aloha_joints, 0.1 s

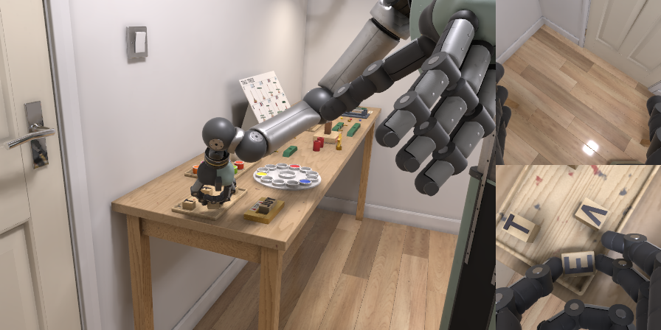R joints 28 21 -50 78 53 -107 163, 542 -293 46, 0 -45 -89, -100 0 1, 26, tips 0 -22 144, 23 29 146, 0 21 147, -23 -22 97. L joints 138 -5 115 129 70 -13 -124, 513 444 427, 72 -3 -70, -4 -100 -1, 126, tips 0 76 145, 23 -74 147, 0 -74 147, -23 -74 147. Torso joints 816. Base. Camera 677 751 504, -20 -93 -32, -98 20 3
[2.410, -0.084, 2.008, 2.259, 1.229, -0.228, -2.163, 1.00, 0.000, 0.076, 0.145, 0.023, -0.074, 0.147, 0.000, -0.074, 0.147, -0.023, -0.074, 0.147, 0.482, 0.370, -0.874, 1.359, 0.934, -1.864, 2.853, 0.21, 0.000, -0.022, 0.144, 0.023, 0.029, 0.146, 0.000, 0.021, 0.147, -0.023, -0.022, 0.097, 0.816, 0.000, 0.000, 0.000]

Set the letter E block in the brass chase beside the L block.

[2.410, -0.084, 2.008, 2.260, 1.229, -0.228, -2.164, 1.00, 0.000, 0.076, 0.145, 0.023, -0.074, 0.147, 0.000, -0.074, 0.147, -0.023, -0.074, 0.147, 0.505, 0.445, -0.958, 1.470, 0.923, -1.911, 2.871, 0.09, 0.000, -0.017, 0.143, 0.023, 0.029, 0.146, 0.000, 0.015, 0.145, -0.023, -0.022, 0.097, 0.816, 0.000, 0.000, 0.000]
